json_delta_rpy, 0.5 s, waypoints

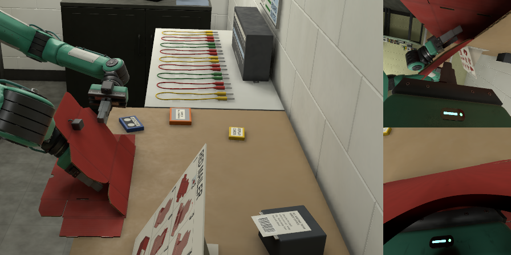R 544 -28 18, 76 0 -65, 0 -100 0, 110. L 534 100 131, -11 -94 -33, 99 -11 -3, 0. Base. Camera 736 -1267 773, 4 90 -44, 100 -2 4

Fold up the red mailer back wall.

{"right": {"position": {"x": 0.1, "y": -0.9, "z": -7.2}, "rotation": {"roll": -0.4, "pitch": 0.9, "yaw": -0.1}}, "left": {"position": {"x": 96.7, "y": -1.5, "z": 25.9}, "rotation": {"roll": 0.0, "pitch": 0.2, "yaw": -0.3}}}
